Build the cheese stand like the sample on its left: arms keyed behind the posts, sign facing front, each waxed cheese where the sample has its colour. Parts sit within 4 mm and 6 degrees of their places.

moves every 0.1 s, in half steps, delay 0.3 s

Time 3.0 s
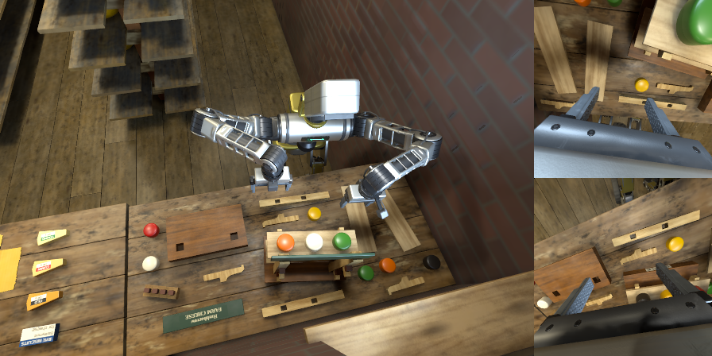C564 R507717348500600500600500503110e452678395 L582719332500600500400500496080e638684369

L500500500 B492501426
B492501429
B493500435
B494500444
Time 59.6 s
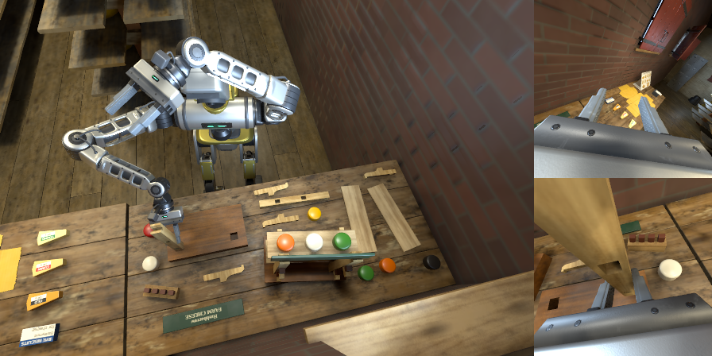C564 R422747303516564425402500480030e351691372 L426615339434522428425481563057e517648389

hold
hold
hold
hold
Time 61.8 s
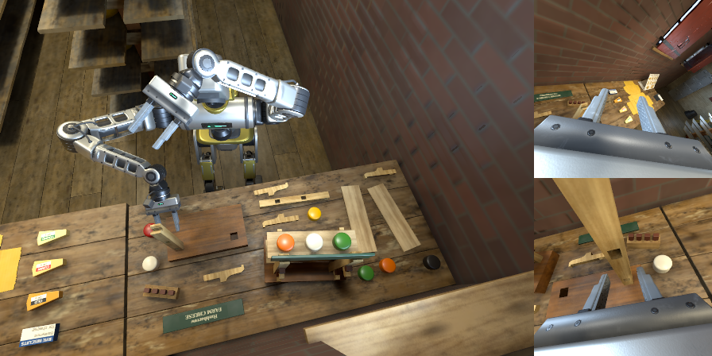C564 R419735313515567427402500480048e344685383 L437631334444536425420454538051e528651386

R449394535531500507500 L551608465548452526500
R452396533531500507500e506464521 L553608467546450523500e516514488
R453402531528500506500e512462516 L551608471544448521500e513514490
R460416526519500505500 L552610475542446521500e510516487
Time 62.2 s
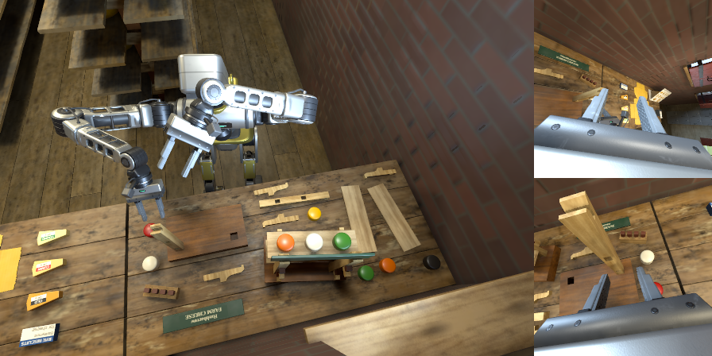C564 R408715320512579440402500479048e341681392 L448654325459554426427433491051e534655383

R468432520514500505500 L552610479539446518500
R477454513 L553608487537444514500
R488472507504502502500 L554610491534444511500
R494486502 L556610497531444507500
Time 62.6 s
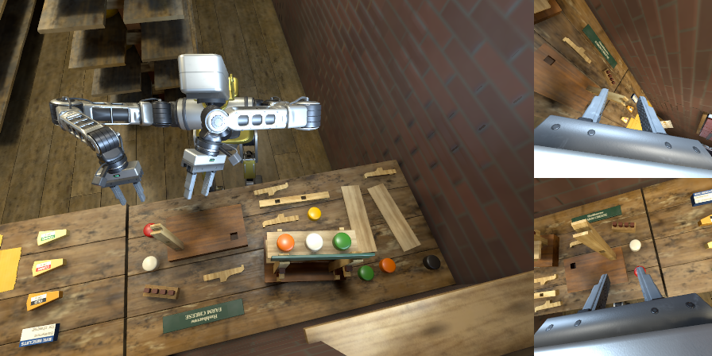C564 R399696327510589455402500479048e343674394 L459677319477571434450433445051e537659380

L557610501528446503500
L557608508528448501500e503518485
L560608514528450496500e502518486
L559606520525456490500
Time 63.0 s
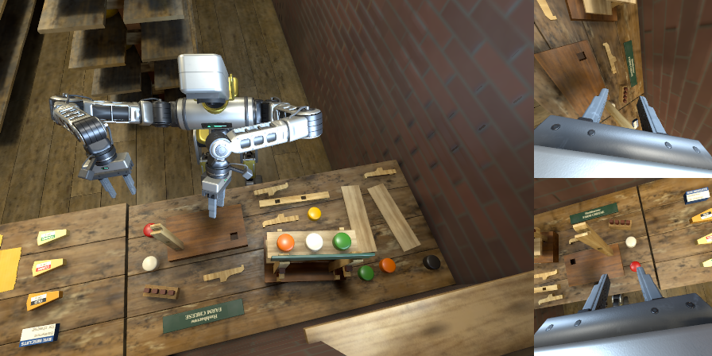C564 R397690328509590458402500480048e344673395 L471700317496585447483447417051e538664376

L560606524526466485500
L561604529528478481500
L562602530530488477500
L561602533530494477500
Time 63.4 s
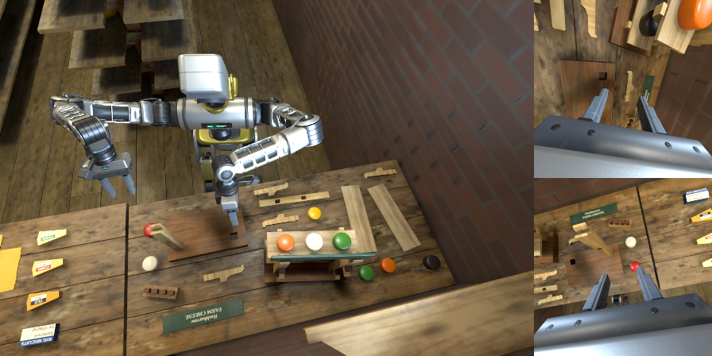C564 R397690328508590457402500480048e344673395 L483724320515593467512465407051e539669372

L560602534530496477500e497536477
L557598531530496477500
L552592528527498479500
L544580517520498484500
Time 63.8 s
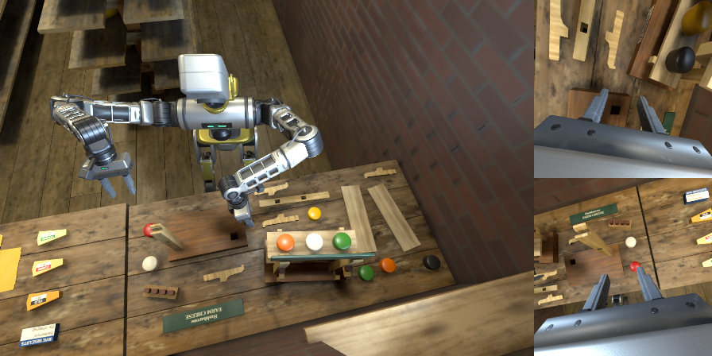C564 R397690328508590457402500480048e344673395 L497746327533594489516483403051e539677367

L533566507514498489500
L519546498
L509528493502500499500
L503512495
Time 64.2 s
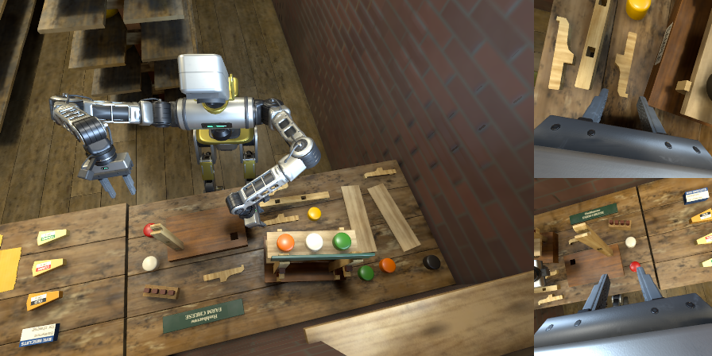C564 R397690328508590457402500480048e344673395 L507764332546589506517498401051e537686362

hold
hold
L500500500
L502502499
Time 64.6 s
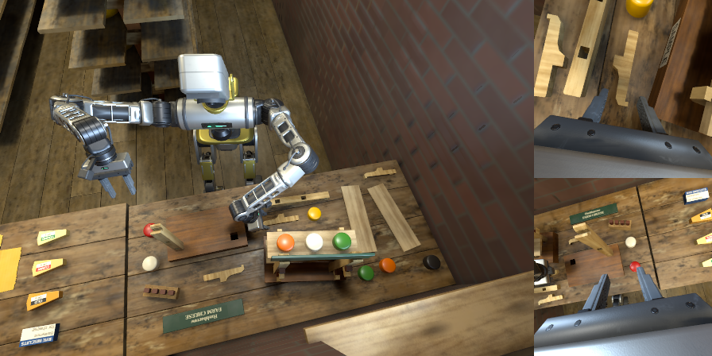C564 R397690328508590457402500480048e344673395 L509770331547588508517500401051e537689361

L506512501
L511522504
L518534506
L522538506
L518532504
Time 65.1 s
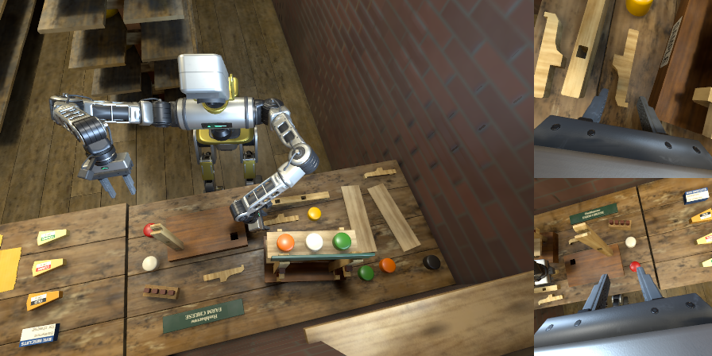C564 R397690328508590457402500480048e344673395 L511773331547588508517499401051e538690361

L510520503
L506508501
hold
L500500500
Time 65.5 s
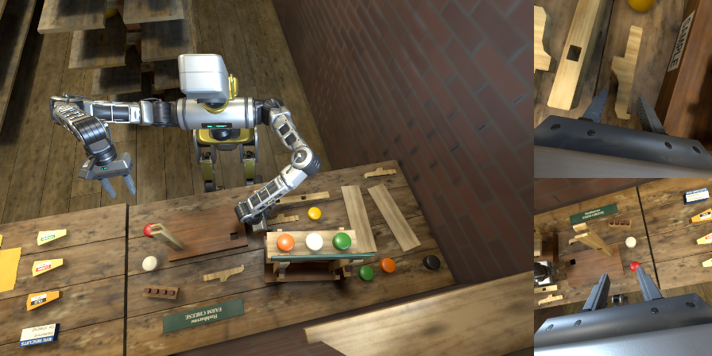C564 R397690328508590457402500480048e344673395 L514778332547588508517499401051e540693361

L498500501502500499500
hold
L500500500
L500500500500500500460
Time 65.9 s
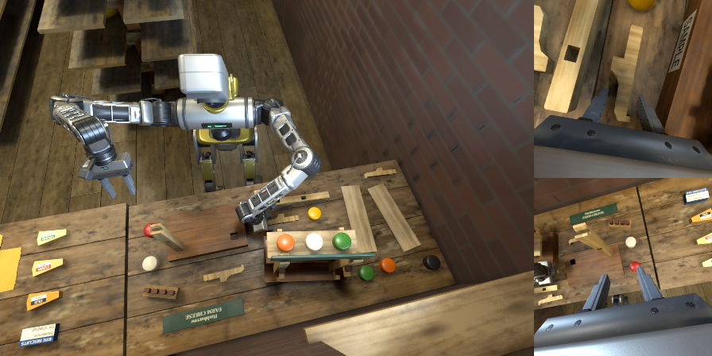C564 R397690328508590457402500480048e344673395 L514779332547588508517500402051e540693361

L500500500500500500460
L500500500500500500468
hold
hold
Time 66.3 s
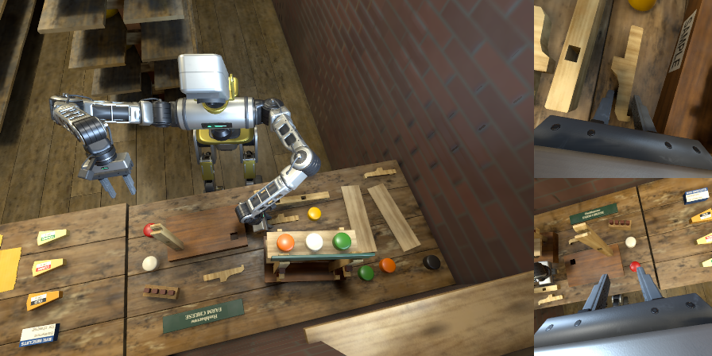C564 R397690328508590457402500480048e344673395 L514779332548588508517500402021e540693361

hold
L500486500
L499468498
L494444502501498502500
L487432510505496503500
L475444533515488509500
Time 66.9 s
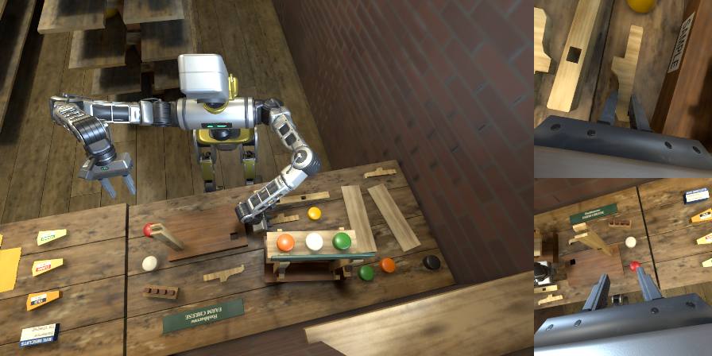C564 R397690328508590457402500480048e344673395 L514774332547588508517500402021e540692362

L463462554527482515500
L453470570535478519500
L445470576538474519500
L439466578539472518500
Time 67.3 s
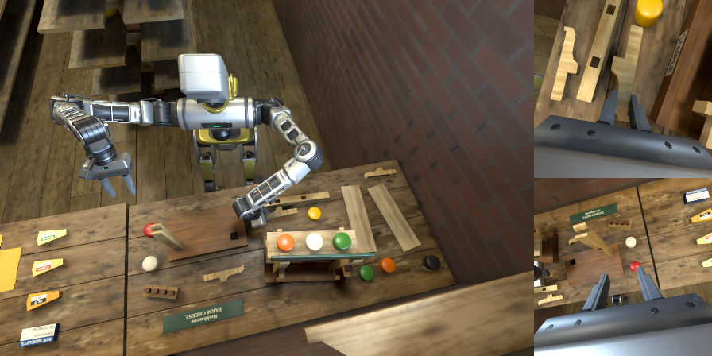C564 R397690328508590457402500480048e344673395 L509764339541589521524511404021e542687364

L438462576539472518500
L437458575540474515500
L433456573541474514500
L432452569543472512500
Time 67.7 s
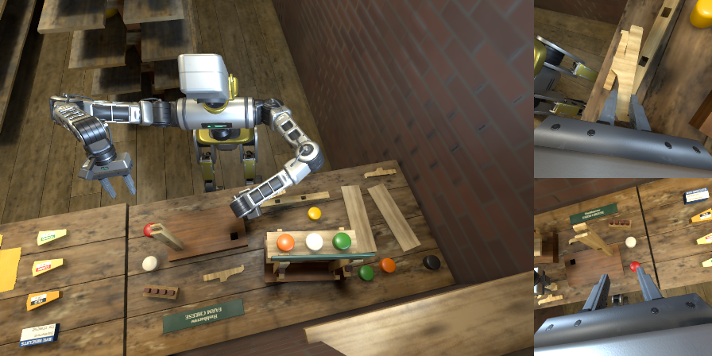C564 R397690328508590457402500480048e344673395 L497757355522583551538541417021e543690363

L432448566541472511500e493508495
L433444560540472509500
L433442557542474508500
L433440550545474505500
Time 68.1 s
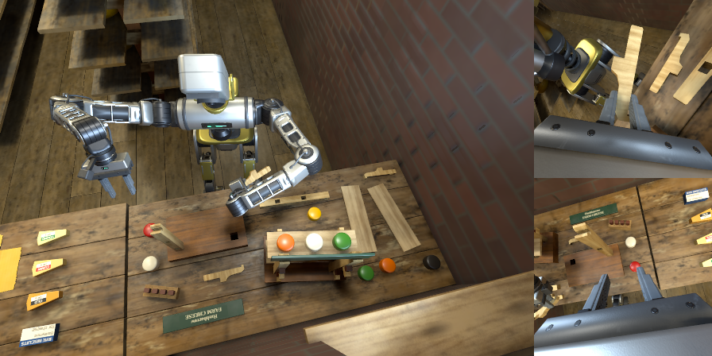C564 R397690328508590457402500480048e344673395 L483747370503565576548566442021e542692362

L433436545546474504500
L434434539546472504500
L436432532546472504500
L438432525548474500500e496516495
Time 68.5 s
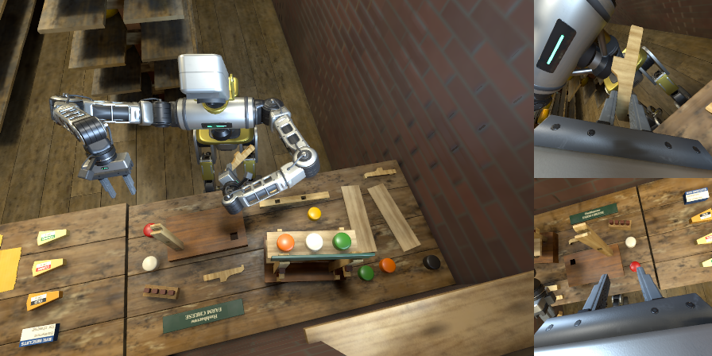C564 R397690328508590457402500480048e344673395 L469734381485538591553581475021e540696361

L440432517550476499500e493514495
L442434510550476499500
L443434502552476498500
L447438493553476497500
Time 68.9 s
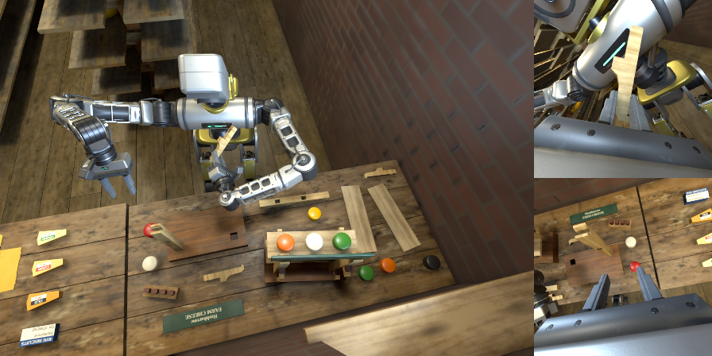C564 R397690328508590457402500480048e344673395 L455719387467505594554583515021e539699359

L448442485553478497500
L450446475553478494500
L454452470555480492500e498532497
L458462462558482493500e499534498
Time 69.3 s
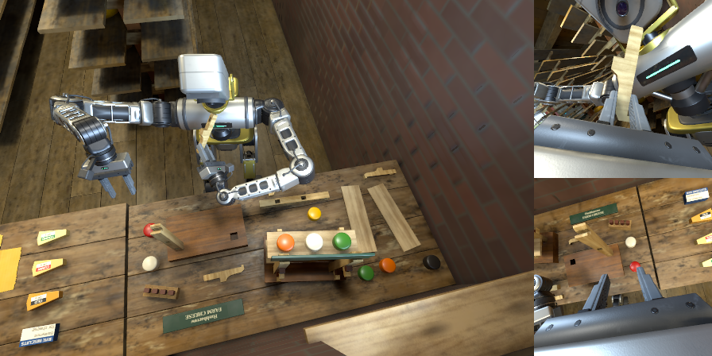C564 R397690328508590457402500480048e344673395 L444706386451472582550568553021e539706358

L458470456558482493500e497540500
L461478450559482492500e496546501
L464486447559484492500e494548502
L466500443561484490500e494556505
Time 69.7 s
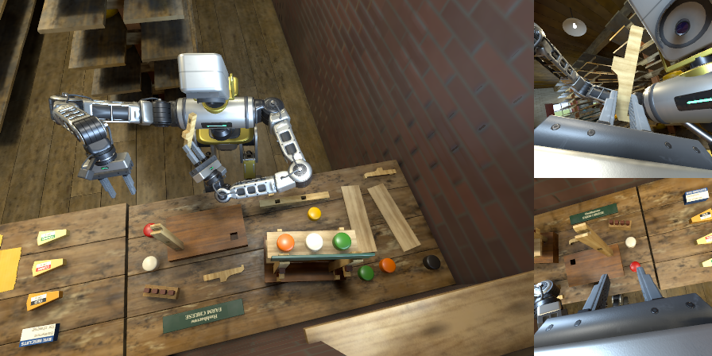C564 R397690328508590457402500480048e344673395 L434697378439445557544537582021e538713358

L468508439561486490500e493558508
L470520439561486490500e493562511
L473532440562488492500e491566515
L474546441564488491500e491566517
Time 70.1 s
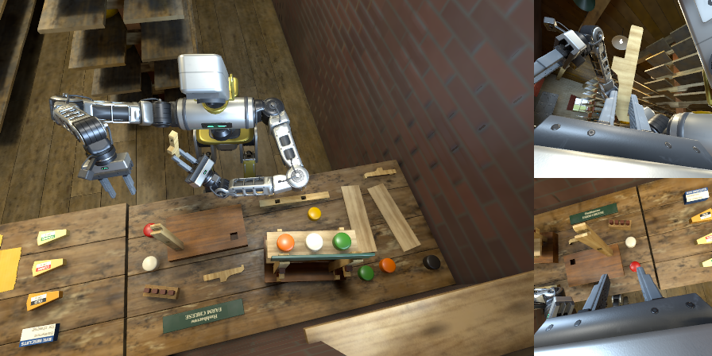C564 R397690328508590457402500480048e344673395 L426696366430432522535494594021e536725359

L477556444564490491500
L479568450563490489500
L480578455563490489500
L482590464563490489500e486550524
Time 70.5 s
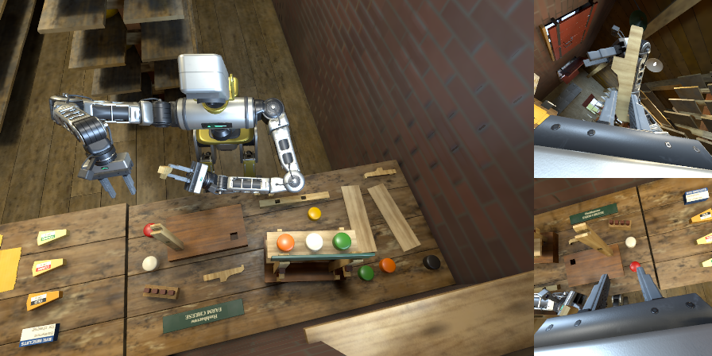C564 R397690328508590457402500480048e344673395 L421705354425436484525450583021e534738362

L482598471561492490500e484538518
L483606478560492489500e482534516
L483610485556490487500e482532516
L487610493551492488500e482526516
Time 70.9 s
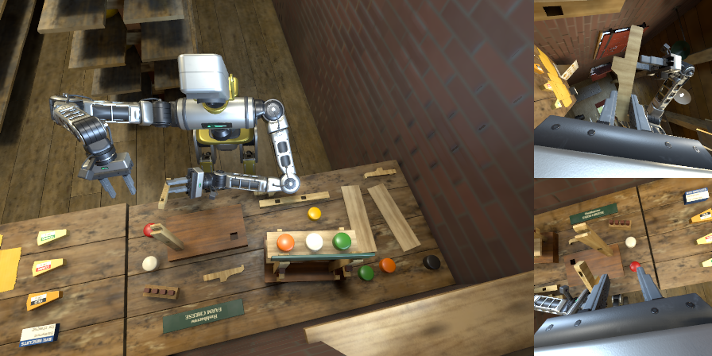C564 R397690328508590457402500480048e344673395 L416724346422457454516417553021e531750368

L488606494547492489500
L492590493540494489500
L497570490531496491500
L503548488521498494500
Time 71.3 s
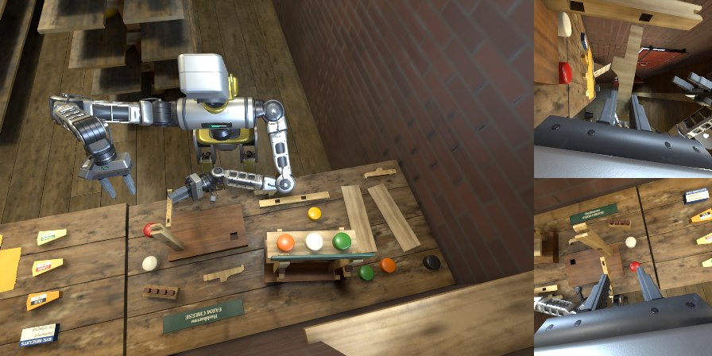C564 R397690328508590457402500480048e344673395 L413747343423484438505402518021e528756371

L506530488513500497500
L505514491506500498500
hold
hold
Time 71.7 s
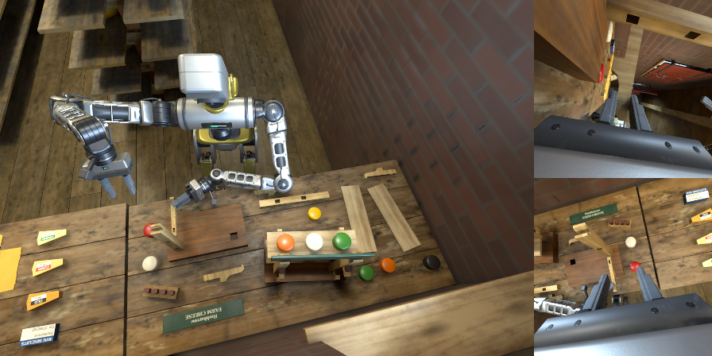C564 R397690328508590457402500480048e344673395 L413758341424499435500400501021e527758372

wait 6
L500498500
L500498497
L502498493
L503500490
